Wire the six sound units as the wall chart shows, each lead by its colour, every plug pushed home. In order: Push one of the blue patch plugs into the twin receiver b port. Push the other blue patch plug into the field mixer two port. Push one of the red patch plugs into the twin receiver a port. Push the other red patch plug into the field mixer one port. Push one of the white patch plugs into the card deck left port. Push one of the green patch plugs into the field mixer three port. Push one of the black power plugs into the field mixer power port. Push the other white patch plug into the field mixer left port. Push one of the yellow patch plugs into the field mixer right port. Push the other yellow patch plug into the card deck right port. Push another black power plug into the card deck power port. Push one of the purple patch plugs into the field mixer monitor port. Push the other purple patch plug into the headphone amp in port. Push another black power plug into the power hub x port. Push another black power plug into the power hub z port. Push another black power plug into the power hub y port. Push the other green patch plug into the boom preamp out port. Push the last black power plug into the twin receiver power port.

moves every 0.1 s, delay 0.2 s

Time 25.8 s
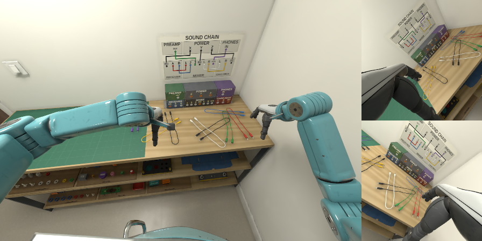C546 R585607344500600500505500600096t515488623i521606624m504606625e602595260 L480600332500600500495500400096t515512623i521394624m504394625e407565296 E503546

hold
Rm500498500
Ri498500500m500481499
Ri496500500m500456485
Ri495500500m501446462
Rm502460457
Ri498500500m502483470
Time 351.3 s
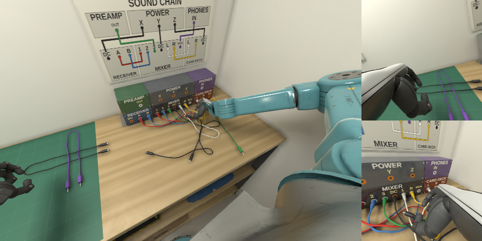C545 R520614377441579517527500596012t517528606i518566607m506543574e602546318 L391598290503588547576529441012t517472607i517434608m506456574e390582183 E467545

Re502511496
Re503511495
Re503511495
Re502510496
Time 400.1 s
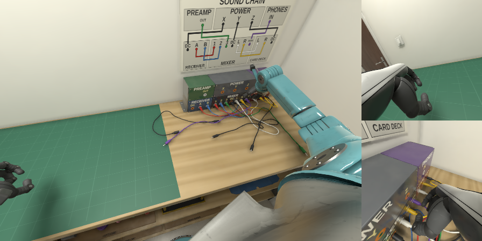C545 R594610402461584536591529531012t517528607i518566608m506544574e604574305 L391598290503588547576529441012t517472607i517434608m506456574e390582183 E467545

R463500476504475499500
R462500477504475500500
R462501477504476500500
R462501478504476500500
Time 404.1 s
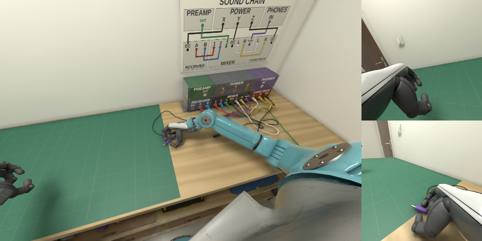C545 R488628340456579457430499571012t517528607i518566608m506544574e585594302 L391598290503588547576529441012t517472607i517434608m506456574e390582183 E467545

Rt500503500i500497500
R500503499t499505500i500495500
Ri500495500
Rt499503500i500495500
Ri500495500
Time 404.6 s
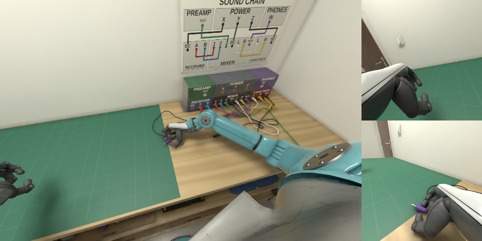C545 R488628340456579457430499571009t518530606i518564608m506544574e585594302 L391598290503588547576529441012t517472607i517434608m506456574e390582183 E467545

Rt500502500i501495500
Rt500502500i501495500
Rt499503500i500499500
Rt500510495i501490494m500500499
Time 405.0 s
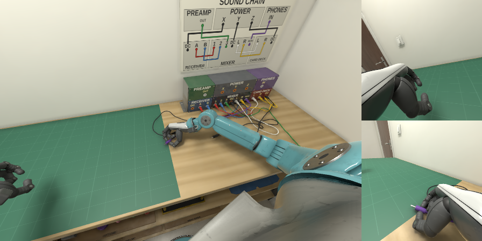C545 R488628340456579458430499571003t518533606i518559608m506544574e585594302 L391598290503588547576529441012t517472607i517434608m506456574e390582183 E467545

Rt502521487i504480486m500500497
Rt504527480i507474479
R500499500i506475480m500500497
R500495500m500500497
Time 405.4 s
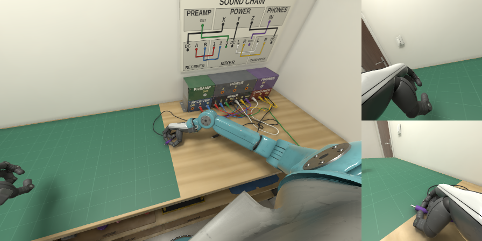C545 R488629340456579457430499571000t518536605i519556607m506544572e585594302 L391598290503588547576529441012t517472607i517434608m506456574e390582183 E467545

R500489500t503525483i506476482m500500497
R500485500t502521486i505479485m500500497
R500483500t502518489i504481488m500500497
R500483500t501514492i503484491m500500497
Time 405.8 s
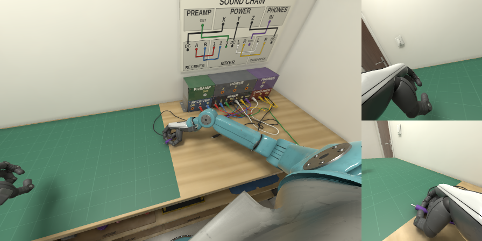C545 R488627340456579457430499571000t519537605i519556607m506544568e586594303 L391598290503588547576529441012t517472607i517434608m506456574e390582183 E467545

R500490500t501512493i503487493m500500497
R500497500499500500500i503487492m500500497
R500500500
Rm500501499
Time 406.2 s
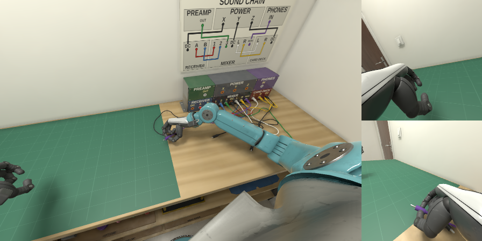C545 R488620340456579457430499571000t518536606i518556608m506544564e586592304 L391598290503588547576529441012t517472607i517434608m506456574e390582183 E467545

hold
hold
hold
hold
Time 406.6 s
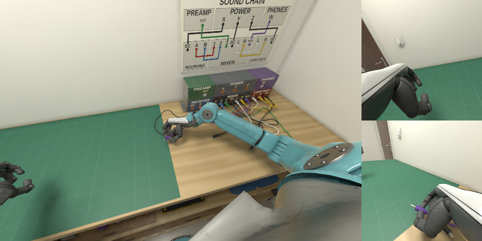C545 R488620340456579457430500571000t518536606i518556608m506544562e586592304 L391598290503588547576529441012t517472607i517434608m506456574e390582183 E467545

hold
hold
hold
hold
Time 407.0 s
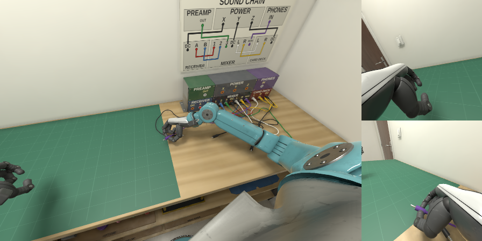C545 R488620340456579457430500571000t518536606i518556608m506545562e586592304 L391598290503588547576529441012t517472607i517434608m506456574e390582183 E467545

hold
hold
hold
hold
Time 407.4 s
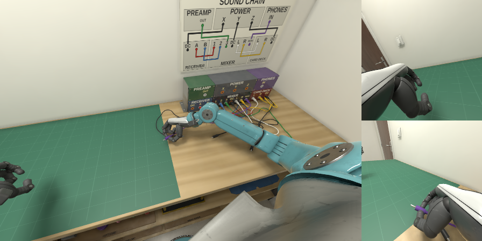C545 R488620340456579457430500571000t518536606i518556608m506545562e586592304 L391598290503588547576529441012t517472607i517434608m506456574e390582183 E467545

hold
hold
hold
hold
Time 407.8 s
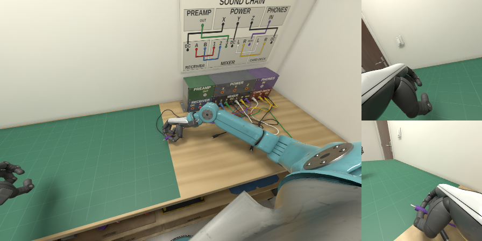C545 R488620340456579457430500571000t518536606i518556608m506545562e586592304 L391598290503588547576529441012t517472607i517434608m506456574e390582183 E467545

hold
R504495504
R508489510500501500500
R512483516500504500500
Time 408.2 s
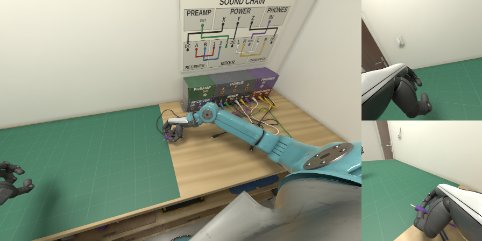C545 R488620340456579457430500571000t518536606i518556608m506545562e586592304 L391598290503588547576529441012t517472607i517434608m506456574e390582183 E467545

R517478521500508499500
R522474526500513498500
R526473529500518497500
R528476529500520497500
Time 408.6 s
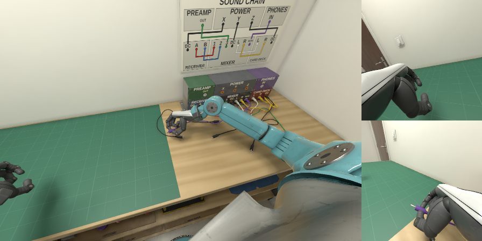C545 R493614346454579460434500575000t518536606i518556608m506545562e589588306 L391598290503588547576529441012t517472607i517434608m506456574e390582183 E467545

R530479528500521497500
R531483527499522497500
R531486525499523497500e511492496
R532490523499523497500t502515491i504484489
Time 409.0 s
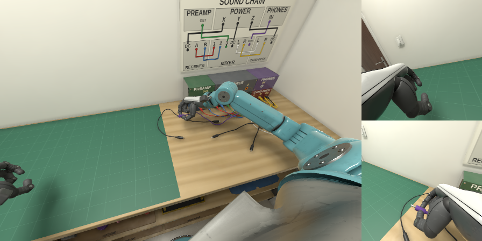C545 R505603359448581474458503591000t518536606i518556608m506545562e597581307 L391598290503588547576529441012t517472607i517434608m506456574e390582183 E467545

R532492522499523497500t502514492i504485490
R533494521498523497500t502517490i504483488
R533495519498523498500t502520488i504481486
R533496517498524498500t503522486i505479484
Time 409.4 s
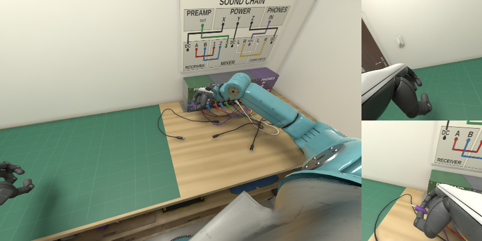C545 R517598369445583489487505599000t518536606i519556608m506545562e601577305 L391598290503588547576529441012t517472607i517434608m506456574e390582183 E467545

R534496515498524497500t504524483i506477481
R534498514497523497500t504527481i506475479
R535498513497523498500
R536499512497524498500
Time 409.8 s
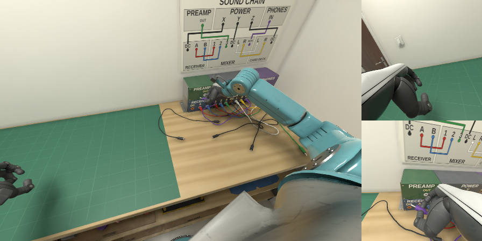C545 R531596378446584505523508597000t518536606i519556607m506545562e604576303 L391598290503588547576529441012t517472607i517434608m506456574e390582183 E467545

R536500510497524498500
R537500509497523499500
R538501509497523499500
R540501508497523499500e502495502
